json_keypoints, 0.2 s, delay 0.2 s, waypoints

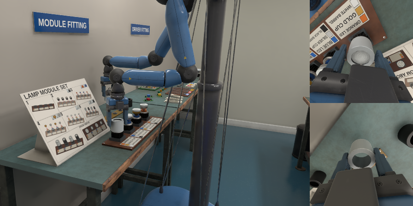R 563 -197 905, 0 0 -100, -57 -82 0, 58. L 275 280 894, 0 0 -100, 72 70 0, 69. Base. Camera -236 1381 1314, 28 -93 -25, -95 -30 4
{"right": {"points": [562.4, -197.1, 1024.9, 585.1, -165.0, 904.9, 540.1, -229.1, 904.8]}, "left": {"points": [275.3, 279.9, 1013.7, 307.3, 310.7, 893.6, 243.1, 248.6, 893.8]}, "base": [0.0, 0.0, 0.000]}

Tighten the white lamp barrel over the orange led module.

{"right": {"points": [506.2, -151.7, 1034.9, 498.3, -119.1, 914.9, 515.1, -184.0, 914.9]}, "left": {"points": [274.5, 279.8, 1014.2, 283.3, 323.3, 894.1, 266.4, 235.6, 894.3]}, "base": [-0.2, 0.4, 0.000]}
